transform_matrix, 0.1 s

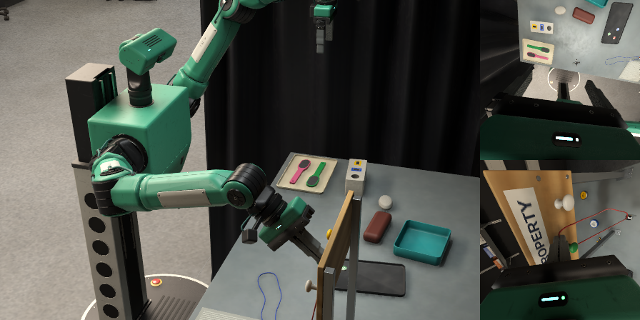R 775 -655 407, 76 -3 -65, -65 1 -76, 1. L 597 176 564, 0 0 -100, 0 -100 0, 110. Base. Camera 992 -1720 1219, -30 83 -48, 95 32 -3
right matrix: -0.031 -0.647 0.762 0.775 -0.999 0.013 -0.029 -0.655 0.009 -0.762 -0.647 0.407; gripper: 0.001
left matrix: 1.000 0.001 -0.001 0.597 0.001 -1.000 0.001 0.176 -0.001 -0.001 -1.000 0.564; gripper: 0.110
base: 0.000 0.000 0.000

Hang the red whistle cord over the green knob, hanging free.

right matrix: -0.032 -0.647 0.762 0.775 -0.999 0.014 -0.030 -0.661 0.009 -0.763 -0.647 0.395; gripper: 0.000
left matrix: 1.000 0.001 0.000 0.598 0.001 -1.000 0.000 0.177 0.000 0.000 -1.000 0.564
